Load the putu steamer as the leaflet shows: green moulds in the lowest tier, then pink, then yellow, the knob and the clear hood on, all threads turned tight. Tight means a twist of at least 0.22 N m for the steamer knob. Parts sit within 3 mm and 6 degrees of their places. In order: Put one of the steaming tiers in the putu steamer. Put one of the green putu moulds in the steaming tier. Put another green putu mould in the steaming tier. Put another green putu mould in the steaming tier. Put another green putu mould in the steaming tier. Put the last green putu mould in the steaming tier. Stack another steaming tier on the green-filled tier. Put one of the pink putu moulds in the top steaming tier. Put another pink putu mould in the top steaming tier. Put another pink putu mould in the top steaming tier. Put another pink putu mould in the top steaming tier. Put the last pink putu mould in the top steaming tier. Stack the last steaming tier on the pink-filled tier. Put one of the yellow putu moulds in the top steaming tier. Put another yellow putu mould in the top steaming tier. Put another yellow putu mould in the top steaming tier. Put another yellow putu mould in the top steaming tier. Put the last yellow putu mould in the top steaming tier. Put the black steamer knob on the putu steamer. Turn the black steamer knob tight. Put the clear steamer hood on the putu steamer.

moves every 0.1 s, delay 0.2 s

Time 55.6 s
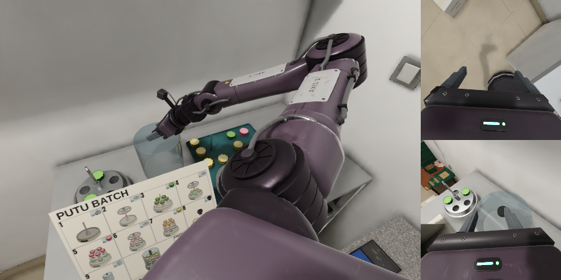C544 R453627388429565526534500594060e561544345 L359670220490599504540500592110e444622189 E434545

R554504500499519499500
R554505498499519498500e517485478
R554505497499519498500e514487479
R554506494498519498500e511486480
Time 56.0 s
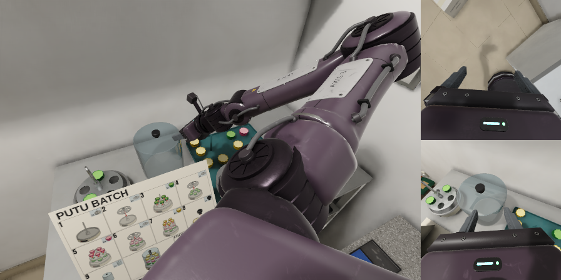C544 R477629389440566545560500580060e570534335 L359670220490599504540500592110e444622189 E434545

R554508492497518497500e510487480
R553509490496518497500e508488481
R553510487495518497500e506489483
R552512485495517497500e506489484
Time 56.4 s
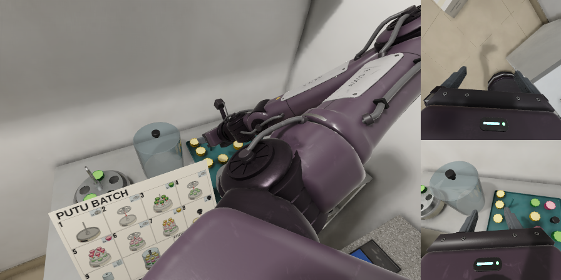C544 R501632387457570557580500560060e576527325 L359670220490599504540500592110e443622190 E434545

R551513483495517497500e503491487
R550515481494516497500
R549516479493515497500e491485500
R547518478492514498500e482482512
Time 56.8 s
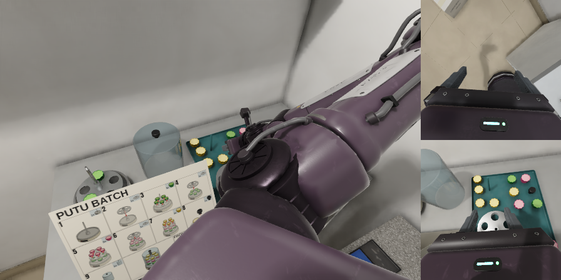C544 R524638380476576560593500536060e579522317 L359670220490599504540500592110e443622190 E434545

R546521477491514498500e484489514
R545523477491513498500e486496516
R543525476491511498500e490503516
R540529477491510499500
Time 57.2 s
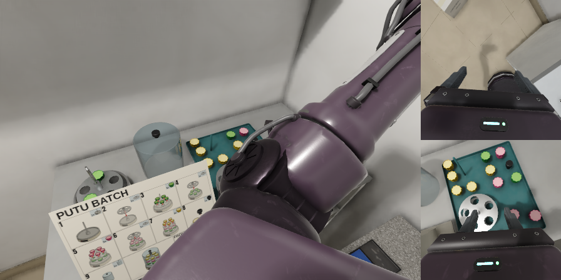C544 R545647371491584553599501515060e574516319 L359670220490599504540500592110e443622190 E434545

R536533478490509500500
R529538481490508500500
R521540486491506500500
R511532492494503499500
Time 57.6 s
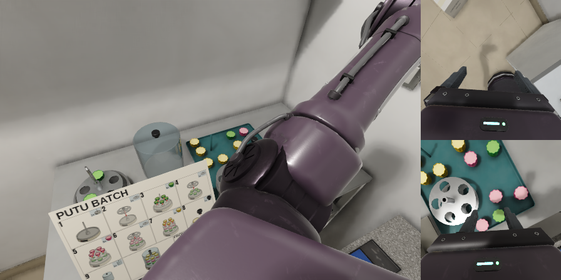C544 R562661361499591541600501500060e571521327 L359670220490599504540500592110e443622190 E434545

R504521496498501499500
R501510497
R501502498
hold
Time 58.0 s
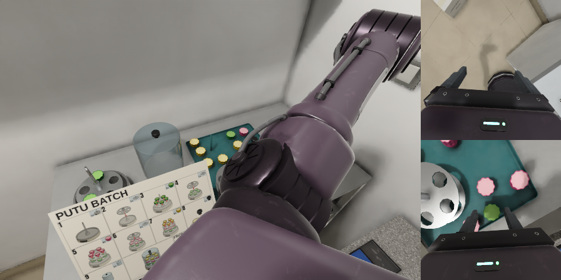C544 R566674358501594534600500496060e569532335 L359670220490599504540500592110e443622189 E434545

hold
hold
hold
R500499500
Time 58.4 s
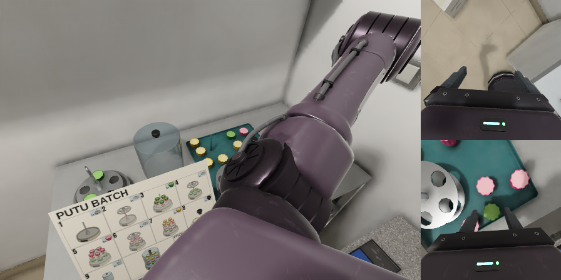C544 R566674359501594534600500496060e569533336 L359670220490599504540500592110e443622190 E434545

R500500500
R500500500
hold
hold
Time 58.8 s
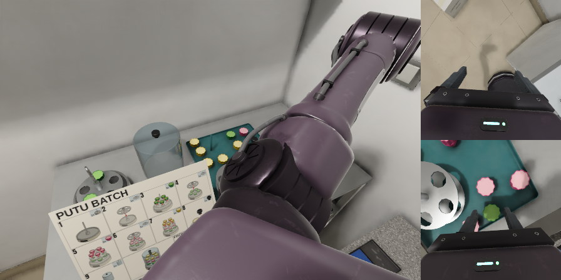C544 R566675359502594534600500496060e569533336 L359670220490599504540500592110e443622190 E434545

R501507499e491508511
R501515499e483516520
R500517499e483518519
R500514499e487516514
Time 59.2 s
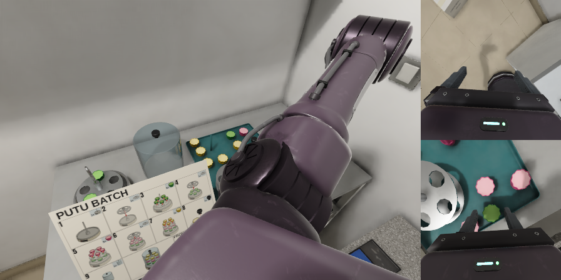C544 R566677359501594534600500496060e567535338 L359670220490599504540500592110e443622190 E434545

R501507498e492510508
R501501498
hold
R500499499500500500481
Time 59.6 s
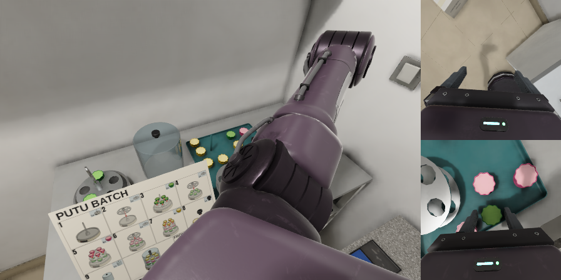C544 R566682359501594534600500496060e561541344 L359670220490599504540500592110e443622189 E434545

hold
hold
hold
hold
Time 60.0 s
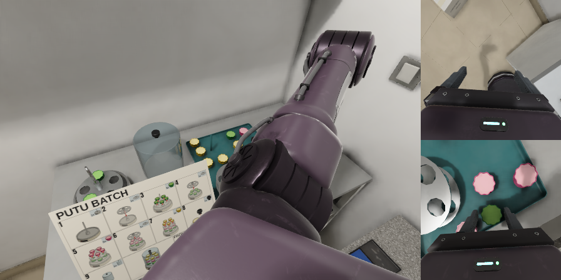C544 R566682359502594534600500496059e561541344 L359670220490599504540500592110e443622190 E434545

hold
R501498498500500500494
R500490498e500491498
R499479500e501480494
R492468503500501500500
R483461507
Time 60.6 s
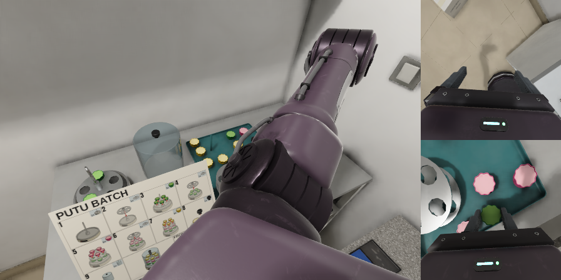C544 R565680359502594534600500496046e561539344 L359670220490599504540500592110e443622189 E434545

R473463513
R464469518
R459475521500498500500
R458479521500496500500
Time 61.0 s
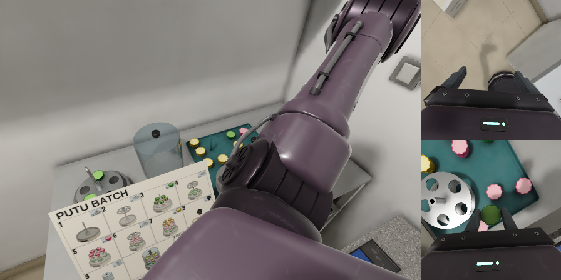C544 R558665363502594534600500495046e563524336 L359670220490599504540500592110e443622190 E434545

R457480521500493500500
R455480520501491501500e500501500
R455481518501490501500e501504502
R454481517500489500500
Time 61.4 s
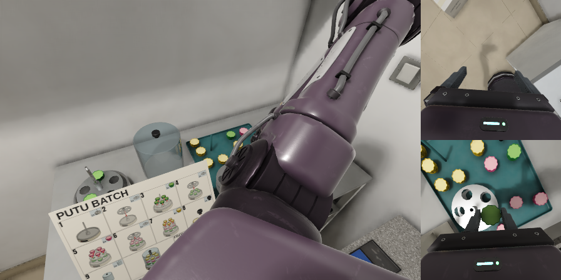C544 R539655372500594534600500501046e563519333 L359670220490599504540500592110e443622189 E434545

R453480514500487500500
R451481509500485500500
R450482503500484500500
R450482498500484500500
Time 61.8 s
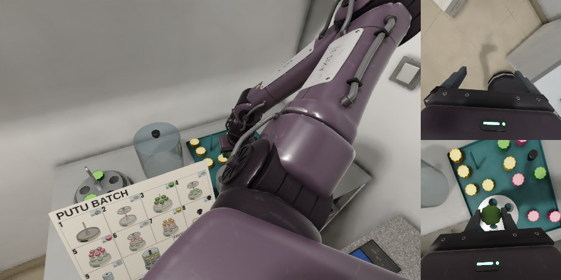C544 R521648380494594534599500516046e562520335 L359670220490599504540500592110e443622189 E434545

R450482492500483501500
R451483488501483501500
R451485485501483500500
R451487482500482500500
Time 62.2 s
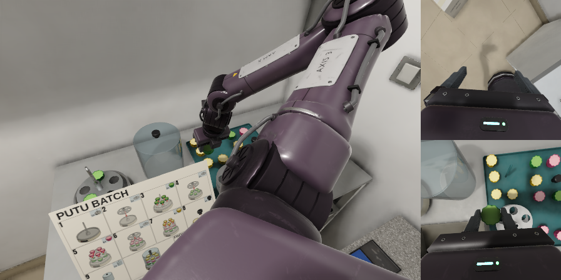C544 R495639380485594531590500543046e560524339 L359670220490599504540500592110e444622189 E434545

R451489480500482500500
R451491478500483500500
R452493478500483500500
R452495477500484500500
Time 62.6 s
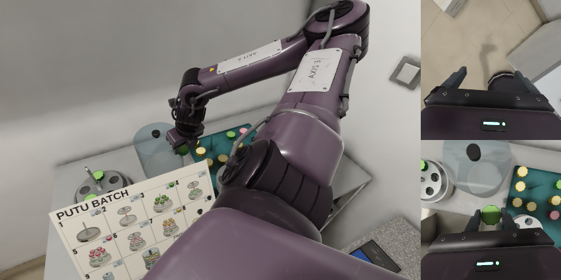C544 R473633373477594526575500566046e555534346 L359670220490599504540500592110e444622189 E434545

R452499477500485500500
R452503478500485501500e461560510
R453508479500487501500e455551504
R453513479501488500500e453537502
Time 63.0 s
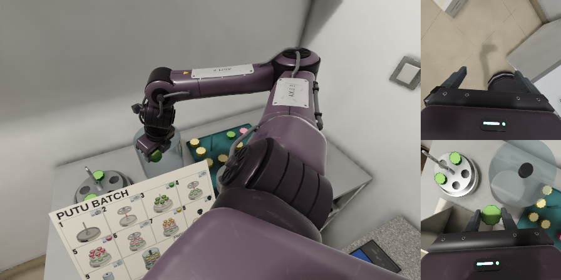C544 R451632363472594519556500583046e544557354 L359670220490599504540500592110e444622189 E434545

R455520481501489500500e454526499
R456523485501491501500e458523496
R460529487500494501500e461525492
R463533490500495501500
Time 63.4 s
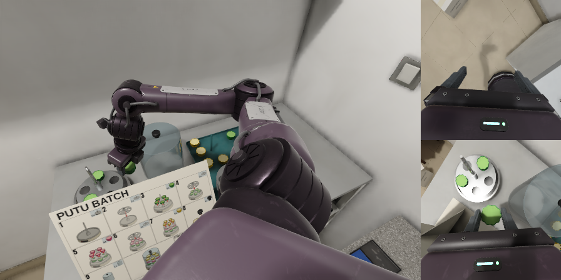C544 R430638355469594514539500592046e525574355 L359670220490599504540500592110e444622189 E434545

R469537493
R476538495
R487532496
R497522498
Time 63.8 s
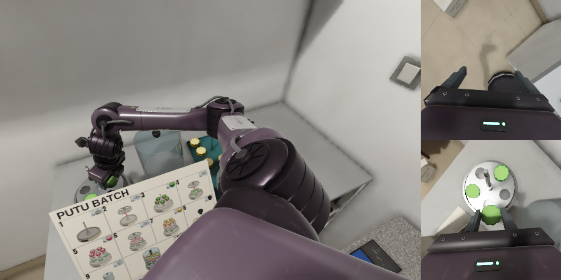C544 R413653351468594511531500595046e510584351 L360670220490599504540500592110e445622190 E434545

R501511500
hold
hold
hold
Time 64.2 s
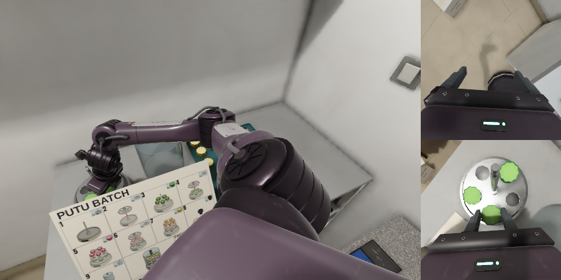C544 R409663350467594511532500595046e507588348 L360670220490599504540500592110e445622190 E434545

R501504499
R501509500
R501511500
R501509499500500500511
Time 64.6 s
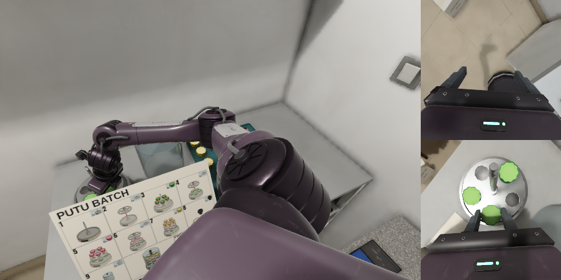C544 R409664350467594511532500595046e507588348 L360670220490599504540500592110e445622190 E434545

R501505498
hold
hold
hold
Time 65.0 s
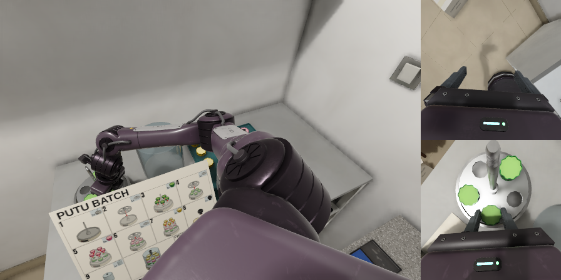C544 R409669350467594511532500595050e507590347 L360670220490599504540500592110e445622190 E434545

hold
R501489500500500500504
R502478500
R507466504
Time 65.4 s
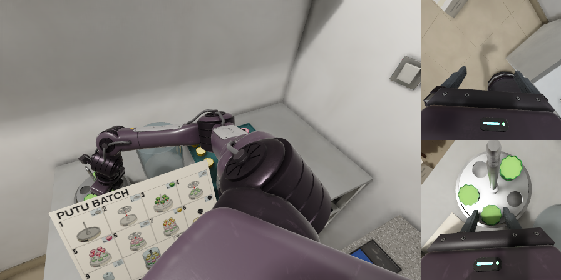C544 R410668350467594511532500595061e507590348 L360670220490599504540500592110e445622190 E434545

R514458509501500501500
R520456515501501501500
R526459520500502501500
R530464524500503501500
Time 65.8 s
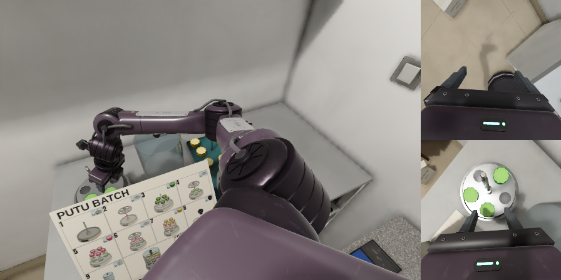C544 R413652353466593512532499595061e510585351 L360670220490599504540500592110e445622190 E434545

R533469526500504501500
R535474528500504501500
R538478530500505501500
R540483531500506500500
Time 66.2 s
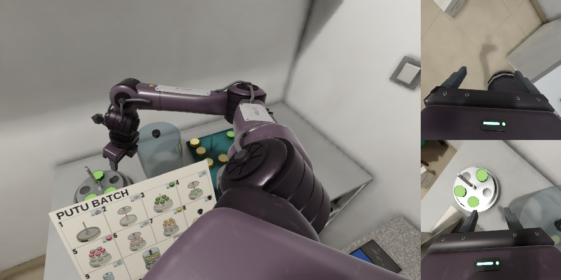C544 R427637365465593514537500593061e523575355 L360670220490599504540500592110e444622190 E434545

R540486531501507500500
R540490531501508501500
R542494532500508501500
R543497532500509500500
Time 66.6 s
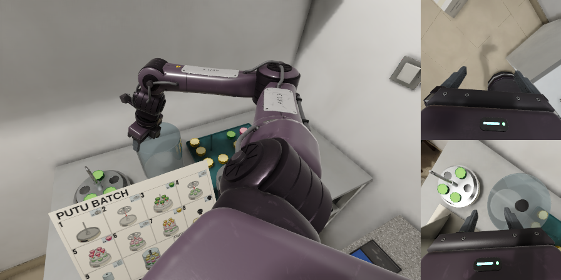C544 R444630379466592518546500589061e539562355 L359670220490599504540500592110e444622190 E434545

R542499532501510500500
R542502531501511501500
R543504531500512501500
R543506530500512501500
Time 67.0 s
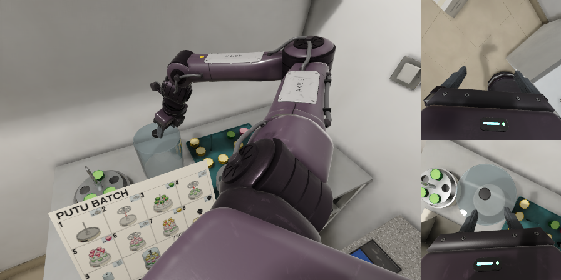C544 R462630394468592523558500581061e550547351 L359670220490599504540500592110e444622190 E434545

R543507530501513501500
R543509530501515500500
R543511530502515500500
R543513530502516501500
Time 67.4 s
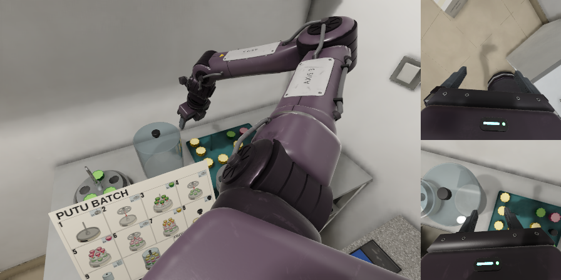C544 R481633409472591529573500568061e555538347 L359670220490599504540500592110e444622189 E434545

R542514529502517501500
R541517528502517501500
R540521528503518501500
R539524527503519501500
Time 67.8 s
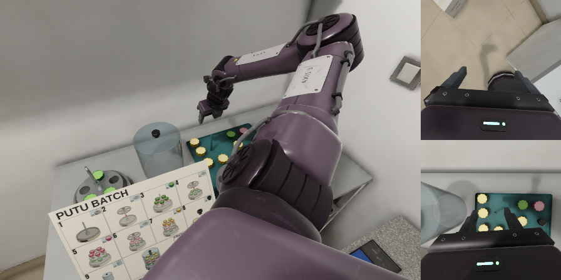C544 R500640423480590538588500547061e556537346 L359670220490599504540500592110e444622189 E434545

R537527526503520501500
R534531524504521501500
R530536521505521500500
R524539517505522500500
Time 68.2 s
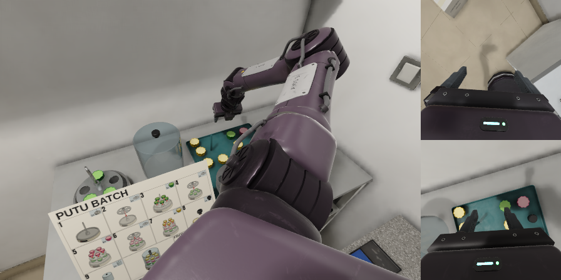C544 R517652436491589546598501519061e553544349 L359670220490599504540500592110e444622189 E434545

R517540512505520500500
R509533505504513499500
R503522500502506499500
R501510498
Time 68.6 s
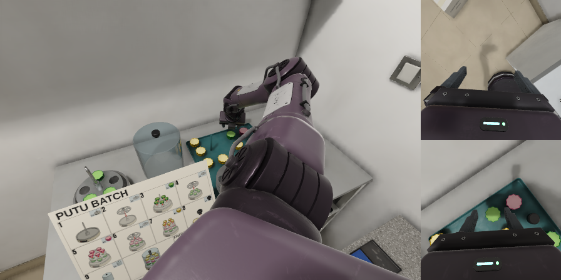C544 R527670443505585552599501489061e546559353 L359670219490599504540500592110e444622189 E434545

R501502498500501500500
hold
hold
hold
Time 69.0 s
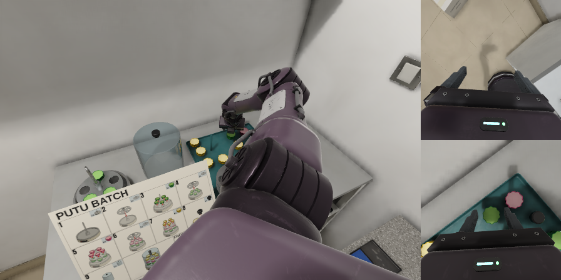C544 R527674443508585552599500485061e543565353 L359670219490599504540500592110e444622189 E434545

hold
R499498498
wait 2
R501498498
hold
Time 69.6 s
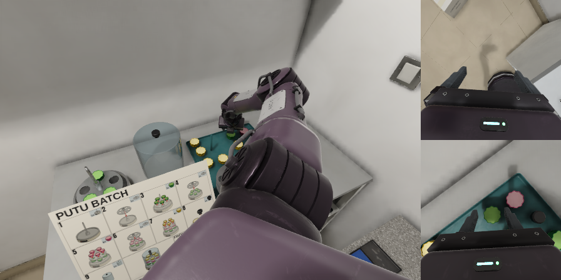C544 R527674443508585552599500485061e543565353 L359670219490599504540500592110e444622189 E434545

hold
R501506499
R501513499
R500516498
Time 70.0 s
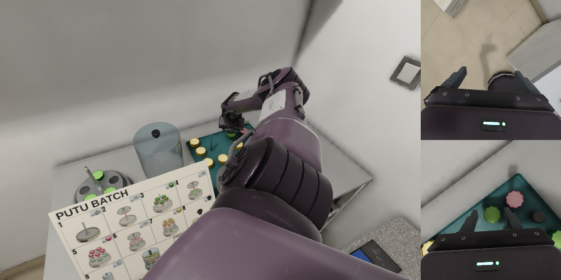C544 R527674443508585552599500485061e543565353 L359670219490599504540500592110e444622189 E434545

R501514498
R501508498
R501501499501500500500
hold
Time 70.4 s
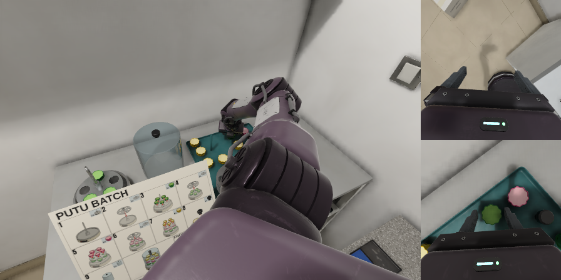C544 R527681443508585552599500485061e540571353 L359670219490599504540500592110e444622189 E434545

R501498498500500500480
hold
hold
hold
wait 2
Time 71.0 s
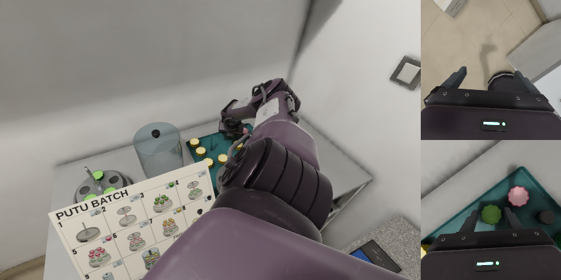C544 R527681443508585552599500485061e540571353 L359670219490599504540500592110e444622189 E434545

hold
hold
R500497499
R500489498500500500494
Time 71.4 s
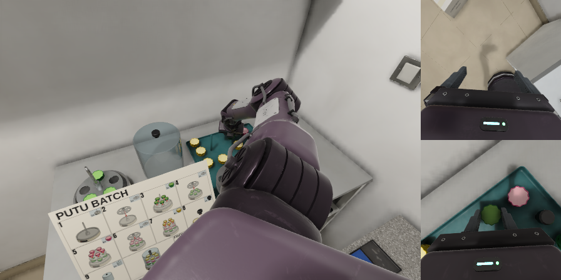C544 R527681443508585552599500485046e540571353 L359670219490599504540500592110e444622189 E434545

R499478498
R492466498500499500500
R484458498500498500500
R475456497500497500500
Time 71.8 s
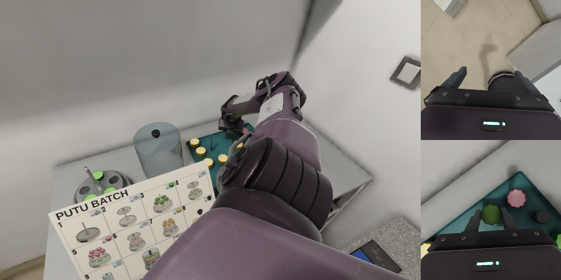C544 R527677443508585552599500485046e542567353 L359670219490599504540500592110e444622189 E434545

R468459496500497500500
R462463496500497500500
R459467496500497500500
R457470495500497500500
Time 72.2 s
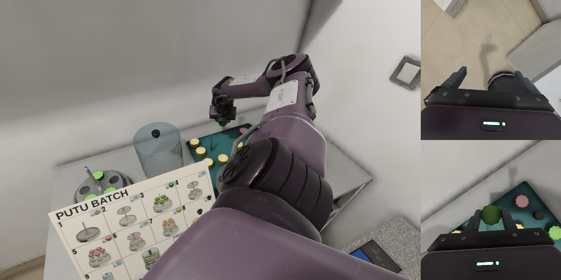C544 R514656442506585553599500489046e546557353 L359670219490599504540500592110e444622189 E434545

R456472493500496500500
R455475492500496500500
R453478491500497501500
R453480490500497500500e475512506
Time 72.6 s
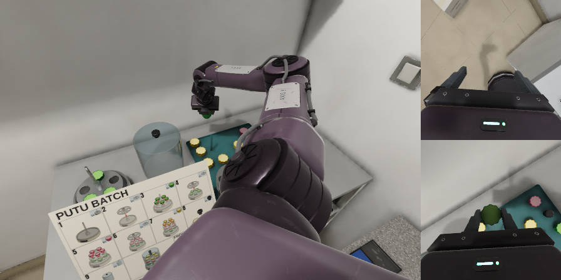C544 R494644440503585553600500495046e544558354 L359670219490599504540500592110e444622189 E434545

R453482489500497500500
R451483488501497500500
R452486485501497500500
R452486484500497500500
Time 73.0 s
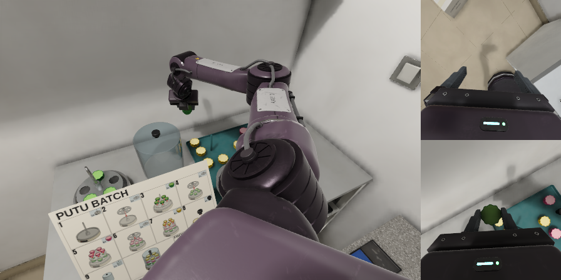C544 R473636436500585553600500500046e535562356 L359670219490599504540500592110e444622189 E434545

R452488481500497500500
R452491479
R453493477500498500500
R454494475500497500500
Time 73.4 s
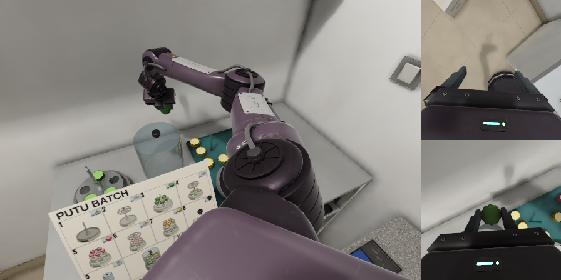C544 R451630429498585553600500504046e521567357 L359670219490599504540500592110e444622189 E434545

R456495472501497501500
R457497470501498501500
R458498468500498500500
R459500467500498500500
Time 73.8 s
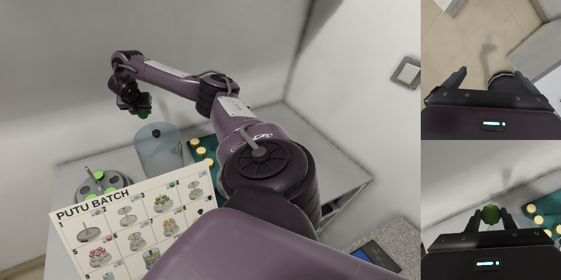C544 R430629418495585553600500508046e506569355 L360670219490599504540500592110e445622189 E434545

R461502466500498500500
R462503464500498500500
R464504463500498500500
R465506461500498500500
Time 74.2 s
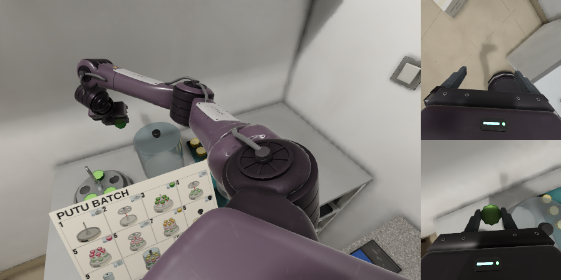C544 R412630404494585553599500511046e491571350 L360670220490599504540500592110e445622189 E434545

R467507460
R469510459500499501500
R471513458
R476517457500499500500
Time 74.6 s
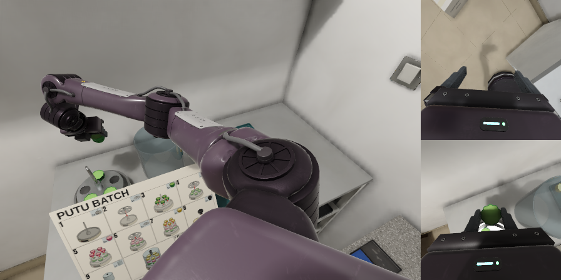C544 R396633387493585553599500513046e478572342 L360670220490599504540500592110e445622190 E434545

R481520457
R487525458
R492531461
R499537468
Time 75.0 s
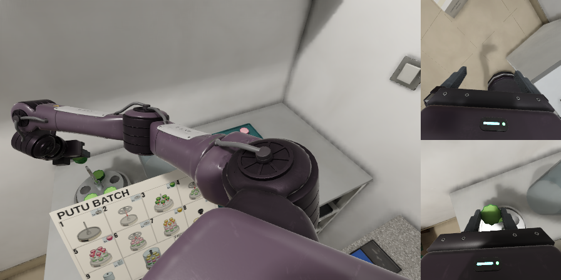C544 R385642368492585552599500514046e468575332 L360670220490599504540500592110e445622190 E434545

R503538477
R503531487
R502521495
R502510498
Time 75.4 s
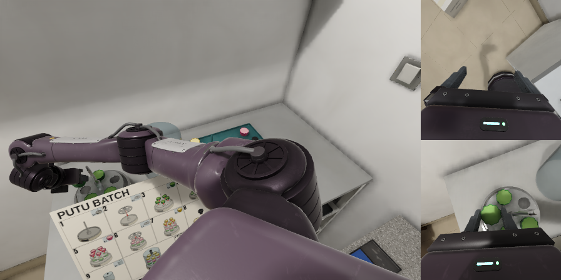C544 R384658356492585553599500514046e466583326 L360670220490599504540500592110e445622190 E434545

R502502499
hold
hold
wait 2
R503498500
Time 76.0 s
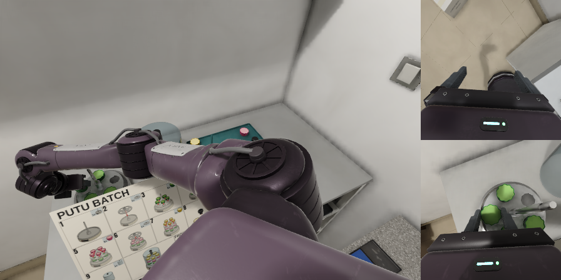C544 R384663356492585552599500515046e466585324 L360670220490599504540500592110e445622190 E434545

R504498500
R503499499
hold
hold
R502504499
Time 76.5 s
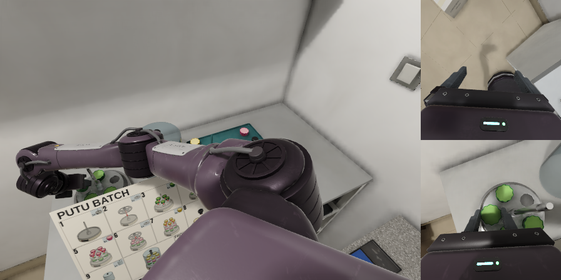C544 R384663356492585552599500515046e466585325 L360670220490599504540500592110e445622190 E434545

R502509499
R502511499501499500500
R501509499501499500511
R502505499
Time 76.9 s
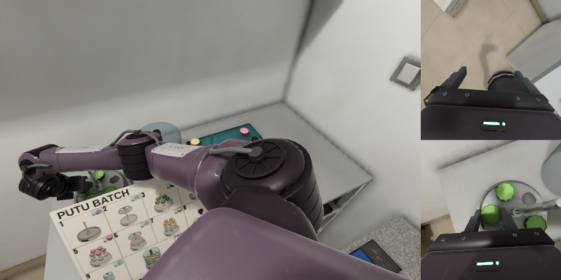C544 R384666356492585552599500515046e466586324 L360670220490599504540500592110e445622190 E434545

hold
R502499499
hold
hold
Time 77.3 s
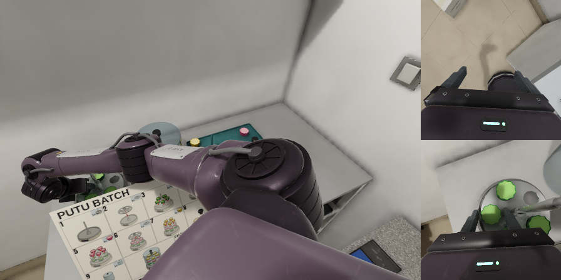C544 R385668356492584553599500515056e466586323 L360670220490599504540500592110e445622190 E434545

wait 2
R501488500500500500504
R501476501
R497465508502499501500
R494457516504498501500
